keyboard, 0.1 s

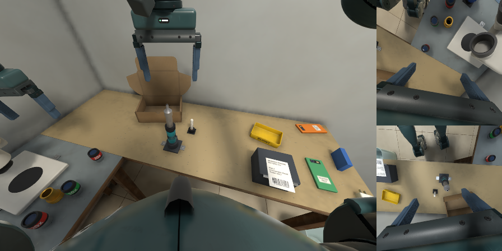R -42 135 305, 0 100 0, -100 0 -1, 106. L -449 237 276, 0 100 0, -100 0 -5, 110. Base. Head -3 46. Camera 480, 0 72 70, 100 0 0

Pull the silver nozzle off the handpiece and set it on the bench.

R> a1 f2 w2 e3 x40
